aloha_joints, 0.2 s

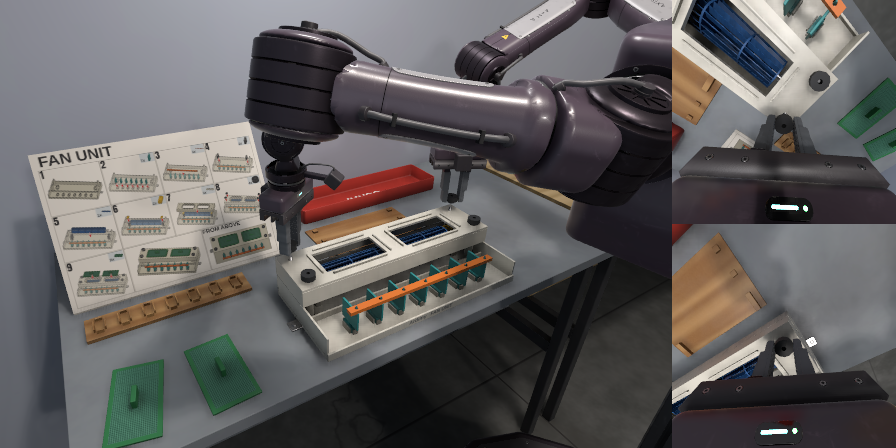R joints 115 21 -123 108 -60 15 -149, 439 -77 116, 0 0 -100, -60 -80 0, 25. L joints 108 52 -119 93 -75 10 155, 509 312 116, 0 0 -100, -43 90 0, 25. Torso joints 703. Base. Camera -76 700 569, 66 -56 -51, -65 -76 1
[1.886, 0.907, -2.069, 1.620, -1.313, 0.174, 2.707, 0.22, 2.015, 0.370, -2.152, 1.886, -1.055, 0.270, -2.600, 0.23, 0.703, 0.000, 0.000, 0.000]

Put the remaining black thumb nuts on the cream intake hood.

[1.877, 0.907, -2.070, 1.621, -1.305, 0.168, 2.707, 0.00, 2.008, 0.366, -2.157, 1.883, -1.050, 0.265, -2.608, 0.00, 0.703, 0.000, 0.000, 0.000]
